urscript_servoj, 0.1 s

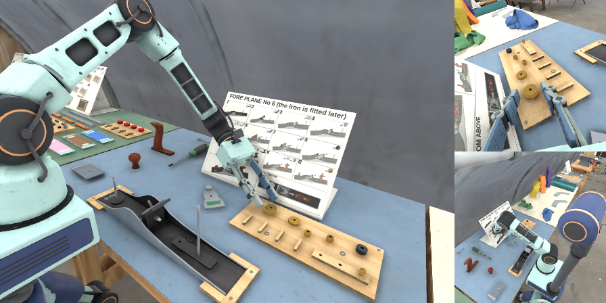R joints -16 55 -27 100 -45 53 -43, 467 -264 45, -22 -82 -54, -97 25 1, 48. Torso joints 310. Base. Camera -54 -507 423, 74 53 -41, 60 -80 4
servoj([-0.2803, 0.9539, -0.4637, 1.7530, -0.7847, 0.9256, -0.7431])
rq_move(167)
set_torso([0.310])
set_base([0.000, 0.000, 0.0000])

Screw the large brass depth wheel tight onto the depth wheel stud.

servoj([-0.2603, 0.9763, -0.4733, 1.7562, -0.8001, 0.8868, -0.7316])
set_base([0.000, 0.000, 0.0001])
